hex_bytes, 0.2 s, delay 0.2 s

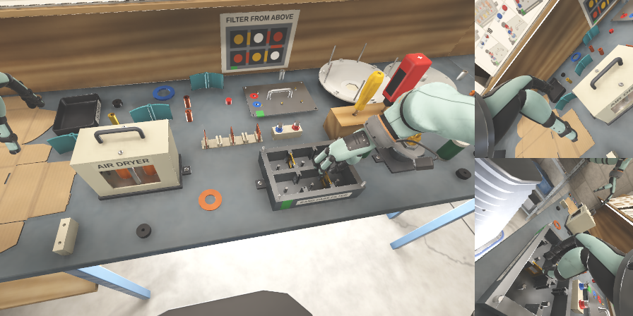R 212 429 285, -8 99 6, -99 -7 -12, 14, tips 13 26 105, 20 53 105, 5 53 105. L -327 273 263, 0 100 0, 17 0 -98, 81, tips 13 10 103, 18 -89 104, 3 -90 105. Base. Head -10 46. Camera 1349, 2 81 59, 100 -2 0

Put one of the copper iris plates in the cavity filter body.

6289687EF8298357E3D428008008008008008008008008007FF7FA803800800800000800800800800800800800800800800800800800800
